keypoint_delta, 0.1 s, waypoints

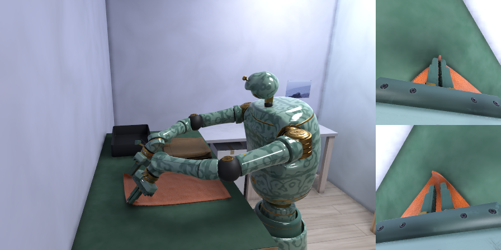R -276 646 1218, -60 79 -11, 30 35 89, 11. L -230 647 977, -61 79 -11, -59 -35 73, 4. Base. Camera 677, 0 30 95, 100 -1 0

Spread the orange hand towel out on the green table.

R500500499497497495502502509 L498499500497498507509505493 B500500500
